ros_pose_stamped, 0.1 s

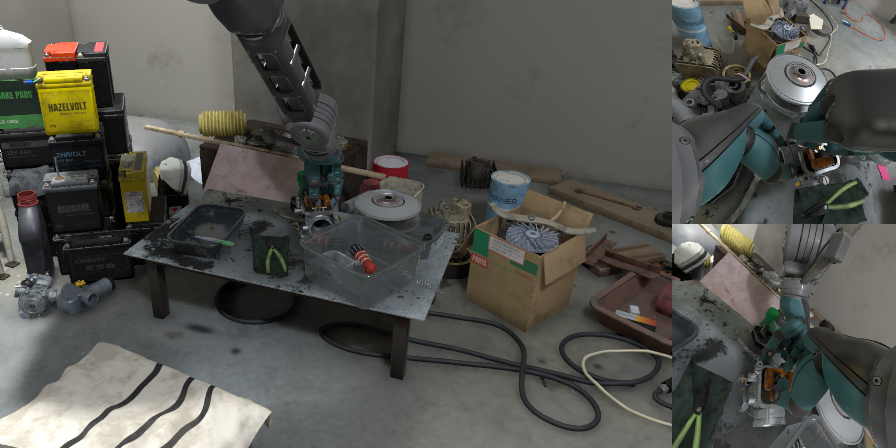R 482 28 95, 0 0 -100, 25 97 0, 4, tips 18 33 107, 18 61 108, 6 43 73, -10 40 66. L 478 65 59, -28 -70 -66, -89 -8 46, 17, tips 15 -24 125, 15 -67 125, 7 -45 63, -10 -43 56. Base. Camera 459 -1126 639, 4 89 -46, 100 -4 2
right_pose: {position: {x: 0.4817, y: 0.0279, z: 0.0951}, orientation: {x: -0.127, y: -0.992, z: 0.002, w: 0.002}}
right_gripper: {position: 0.0038}
right_thumb: {thumb_x: 0.0178, thumb_y: 0.0331, thumb_z: 0.1066}
right_index: {index_x: 0.0180, index_y: 0.0607, index_z: 0.1077}
right_middle: {middle_x: 0.0059, middle_y: 0.0431, middle_z: 0.0729}
right_ring: {ring_x: -0.0099, ring_y: 0.0402, ring_z: 0.0656}
left_pose: {position: {x: 0.4776, y: 0.0653, z: 0.0595}, orientation: {x: 0.726, y: -0.551, z: 0.109, w: 0.397}}
left_gripper: {position: 0.0171}
left_thumb: {thumb_x: 0.0155, thumb_y: -0.0240, thumb_z: 0.1248}
left_index: {index_x: 0.0147, index_y: -0.0671, index_z: 0.1252}
left_middle: {middle_x: 0.0068, middle_y: -0.0452, middle_z: 0.0630}
left_ring: {ring_x: -0.0099, ring_y: -0.0427, ring_z: 0.0561}
base: {forward: 0.0000, left: 0.0000, turn_left: 0.000}

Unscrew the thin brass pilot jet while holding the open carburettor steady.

right_pose: {position: {x: 0.4805, y: 0.0284, z: 0.0951}, orientation: {x: -0.335, y: -0.942, z: -0.001, w: -0.001}}
right_gripper: {position: 0.0033}
right_thumb: {thumb_x: 0.0179, thumb_y: 0.0332, thumb_z: 0.1067}
right_index: {index_x: 0.0183, index_y: 0.0598, index_z: 0.1076}
right_middle: {middle_x: 0.0060, middle_y: 0.0432, middle_z: 0.0743}
right_ring: {ring_x: -0.0097, ring_y: 0.0408, ring_z: 0.0652}
left_pose: {position: {x: 0.4770, y: 0.0662, z: 0.0589}, orientation: {x: 0.726, y: -0.551, z: 0.109, w: 0.396}}
left_gripper: {position: 0.0020}
left_thumb: {thumb_x: 0.0147, thumb_y: -0.0338, thumb_z: 0.1228}
left_index: {index_x: 0.0157, index_y: -0.0597, index_z: 0.1235}
left_middle: {middle_x: 0.0068, middle_y: -0.0447, middle_z: 0.0634}
left_ring: {ring_x: -0.0099, ring_y: -0.0428, ring_z: 0.0564}
